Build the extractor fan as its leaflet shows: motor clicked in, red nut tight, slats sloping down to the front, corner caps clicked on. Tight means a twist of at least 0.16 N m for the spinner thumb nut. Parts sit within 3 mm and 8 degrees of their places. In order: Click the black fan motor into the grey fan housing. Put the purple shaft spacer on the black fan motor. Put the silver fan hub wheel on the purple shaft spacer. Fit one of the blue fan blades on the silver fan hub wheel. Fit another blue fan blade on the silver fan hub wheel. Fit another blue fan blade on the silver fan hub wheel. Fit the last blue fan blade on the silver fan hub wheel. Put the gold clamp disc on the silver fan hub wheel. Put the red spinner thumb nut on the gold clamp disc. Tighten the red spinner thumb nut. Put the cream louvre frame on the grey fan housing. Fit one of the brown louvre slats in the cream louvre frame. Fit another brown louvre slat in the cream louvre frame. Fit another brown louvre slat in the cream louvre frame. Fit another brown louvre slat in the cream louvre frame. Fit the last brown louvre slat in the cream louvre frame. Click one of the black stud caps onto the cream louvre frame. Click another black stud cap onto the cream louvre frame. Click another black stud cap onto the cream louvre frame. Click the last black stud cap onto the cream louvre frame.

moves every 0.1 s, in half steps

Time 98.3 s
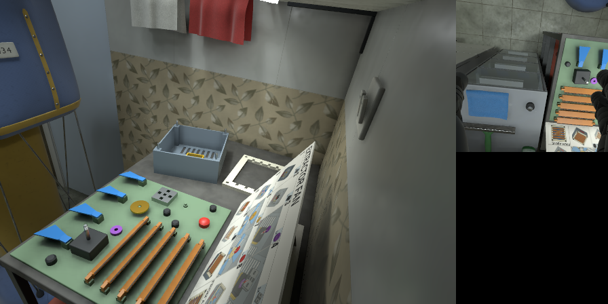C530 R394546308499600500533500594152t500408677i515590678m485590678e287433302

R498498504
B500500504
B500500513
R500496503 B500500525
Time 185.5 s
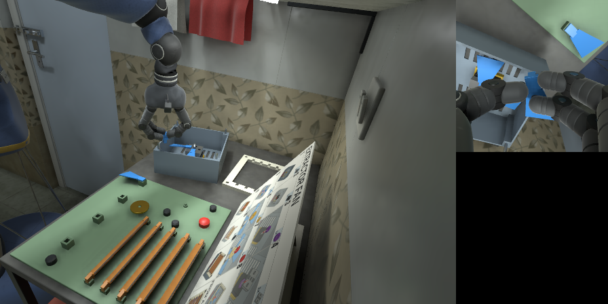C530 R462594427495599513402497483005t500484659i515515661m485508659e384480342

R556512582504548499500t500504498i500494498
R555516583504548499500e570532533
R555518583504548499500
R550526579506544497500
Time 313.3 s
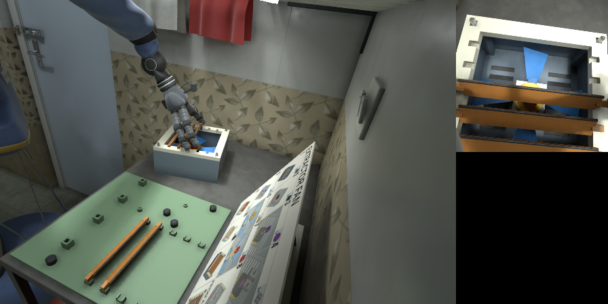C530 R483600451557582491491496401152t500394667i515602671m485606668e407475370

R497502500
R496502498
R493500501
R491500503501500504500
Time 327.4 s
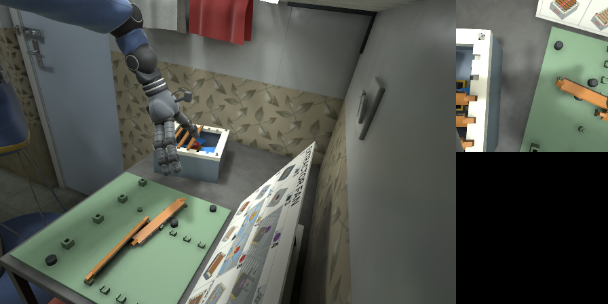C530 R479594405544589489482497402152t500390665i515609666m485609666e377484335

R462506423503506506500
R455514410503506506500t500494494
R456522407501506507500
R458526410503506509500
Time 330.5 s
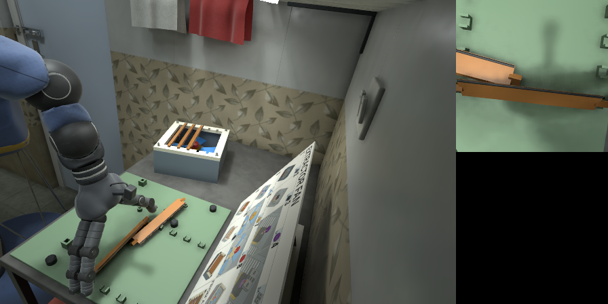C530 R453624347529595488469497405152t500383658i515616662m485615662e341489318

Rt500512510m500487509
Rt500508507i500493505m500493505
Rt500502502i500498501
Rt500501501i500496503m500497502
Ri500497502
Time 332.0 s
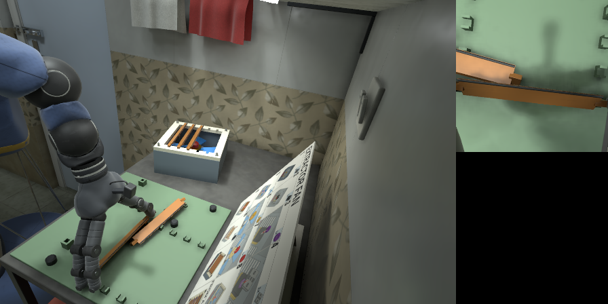C530 R453622347529595488469497405152t500393667i515602671m485605669e341488318

hold
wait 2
R499500499
R499504499t500502501i500499500m500497502
Rt500501500i500499500m500499500
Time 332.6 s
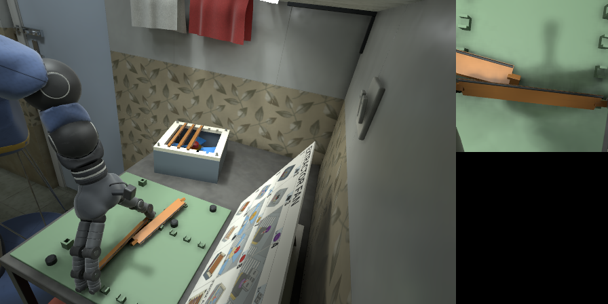C530 R453623346529595488469497405152t500393667i515602671m485605669e341489318

Rt500499499i500501499m500501499
Rt500498498i500503498m500502498
R499498501t500496497i500505497m500503497
Rt500495496i500506496m500505496
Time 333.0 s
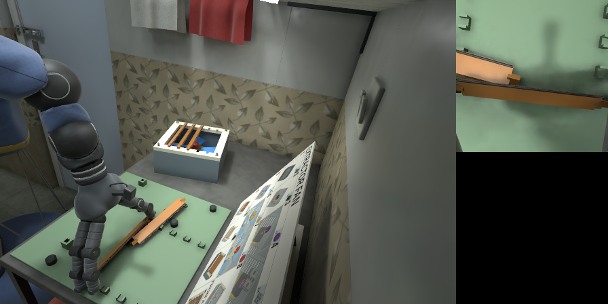C530 R453623346529595488469497405152t500391665i515605669m485608667e341489318

Rt500494496i500509494m500506496
Rt500496497
hold
hold
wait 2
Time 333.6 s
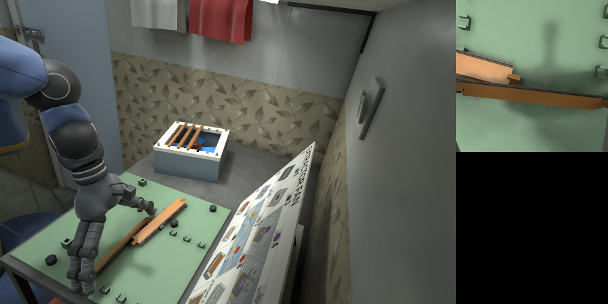C530 R453624346529595488469497405152t500386661i515613664m485613663e341489318

R499498501
hold
R499498501t500506505i500497502m500497502
Ri500490507m500490507
Rt500507505
Rt500506504i500493505m500493505
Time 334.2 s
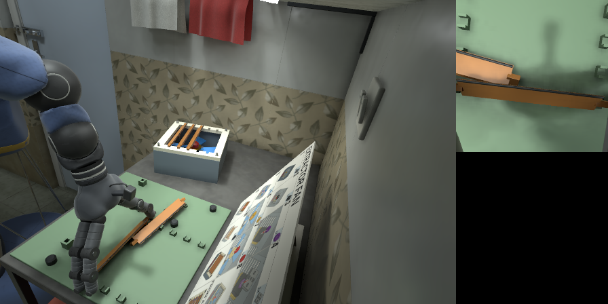C530 R453624346529595488469497405152t500391666i515606669m485606668e341489318

Ri500499500m500499500
Ri500500499m500499500
Rt500504502i500499500m500497501
Rm500496502
Rt500503502
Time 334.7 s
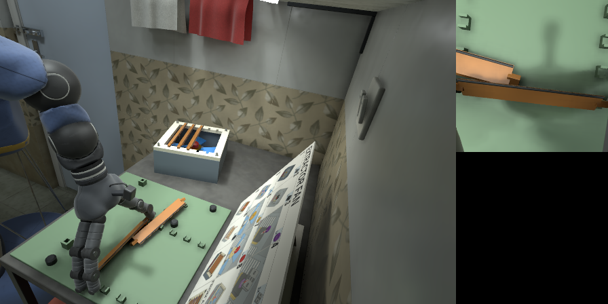C530 R453624347529595488469498405152t500394667i515603670m485606668e341489317

R499496501
R499492501
R499492501
R499492501
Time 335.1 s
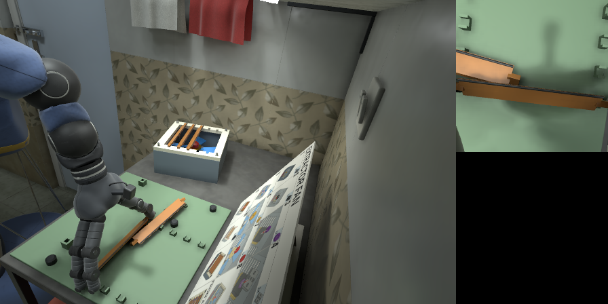C530 R453623346529595488469497405152t500394668i515602670m485606668e340488318

hold
hold
hold
hold
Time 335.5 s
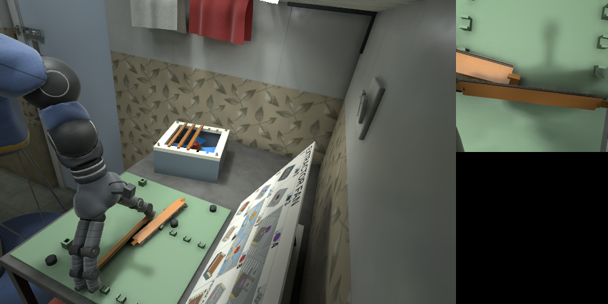C530 R453623346529595488469497405152t500394668i515602670m485606668e340488318

R499494501t500502501m500495503
R499490501e502508496
R500486503
R503478509
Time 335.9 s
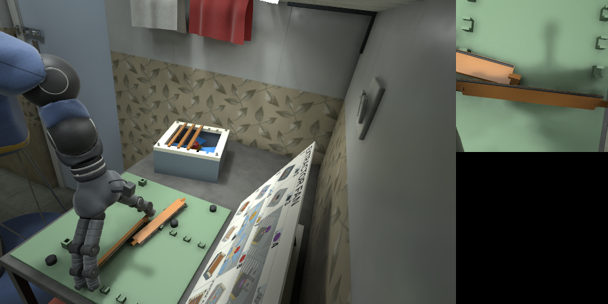C530 R453621347529595488469497405152t500393667i515602670m485605669e340488318

R504472518500498500500
R510466537500498497500
R517462553499496496500
R527458571499494496500
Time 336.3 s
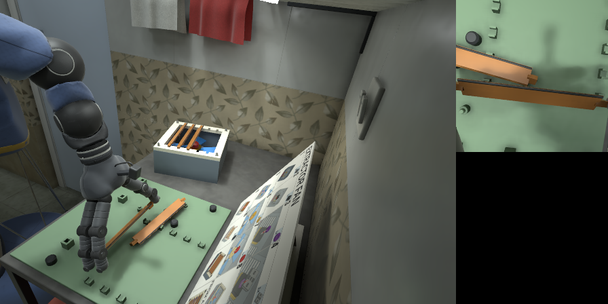C530 R456614354531594488470498405152t500393667i515602670m485605669e341486319

R531458584500494494500
R532458591499494493500e548508507
R533458596497494491500
R533458596500494492500
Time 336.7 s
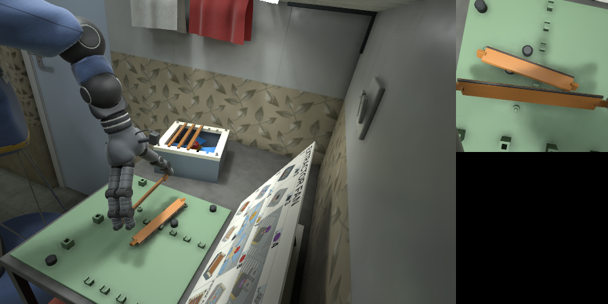C530 R463605373536593488474498403152t500393667i515602670m485605669e351485322

R535458594500492492500
R535458594497492491500
R533462598497494491500
R533470598499494493500
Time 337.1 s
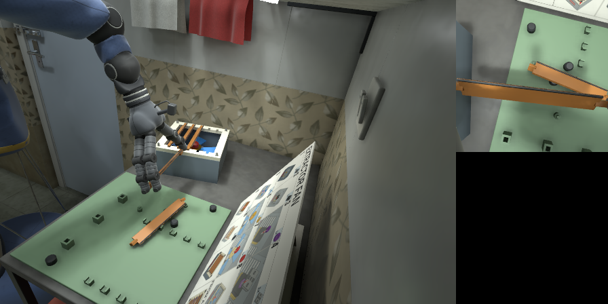C530 R471597395542590489479498402152t500393667i515602670m485605669e366485328

R534476597500492492500
R533484596499492490500
R530490593497494491500e583524532
R529492586499494493500e578530530
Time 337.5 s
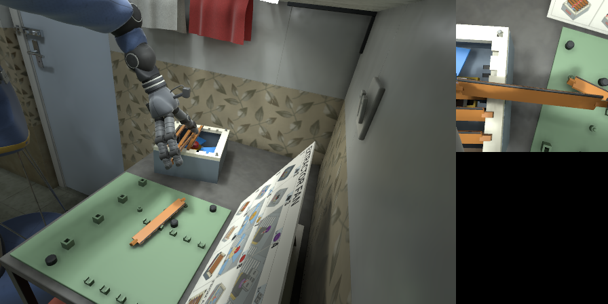C530 R479593416548587490484497401152t500393667i515602670m485605669e384486337

R525496576499494493500
R522496570500496492500
R524498571500496492500
R524500571499494493500
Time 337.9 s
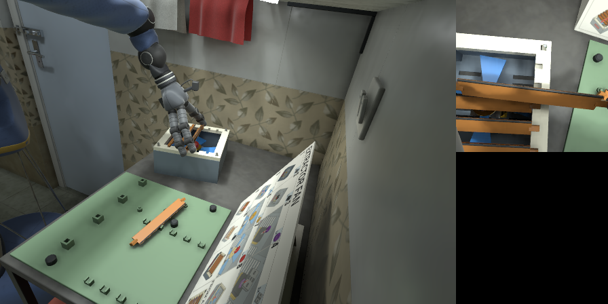C530 R485593433552585490487497401152t500393667i515602670m485605669e397485349

R522506570499494493500
R521514566499494493500
R518518554500496494500
R513518537
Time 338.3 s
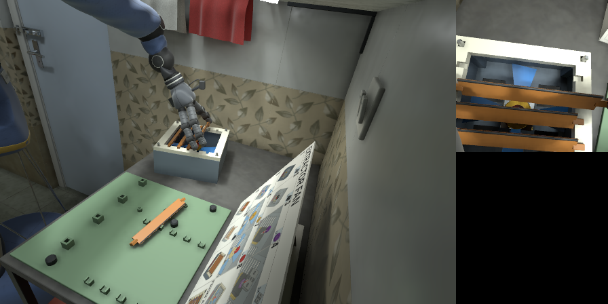C530 R490596446556583490490495401152t500393667i515602670m485605669e407480363

R504514521500498497500
R500506508
R497500503501498499500
hold
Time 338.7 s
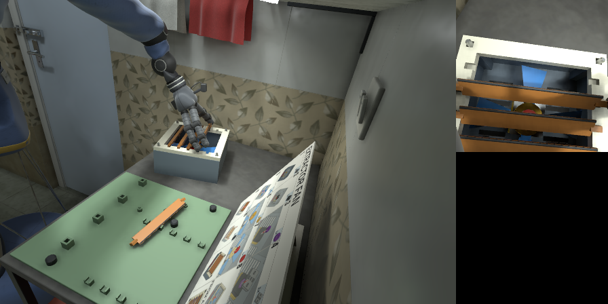C530 R492600450557582491491495401152t500393667i515602670m485605669e410481366

hold
hold
hold
hold
R497496497
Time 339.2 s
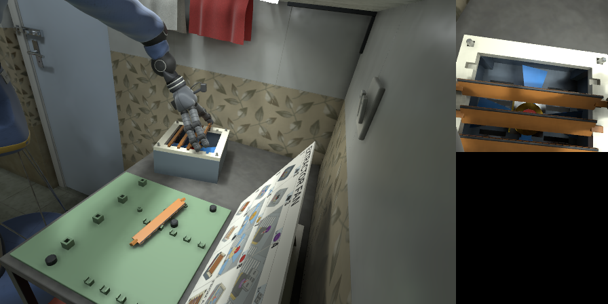C530 R492600450557582492491496400152t500393667i515602670m485605669e410481366

hold
hold
hold
R494500500
R493502498
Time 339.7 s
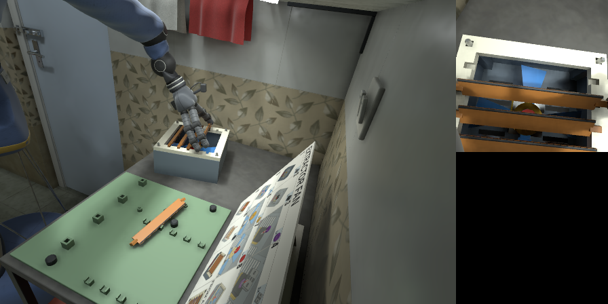C530 R491600449557582492491496400152t500393667i515602670m485605669e409481366

R496500498
R497498500
R497500500
R496502501
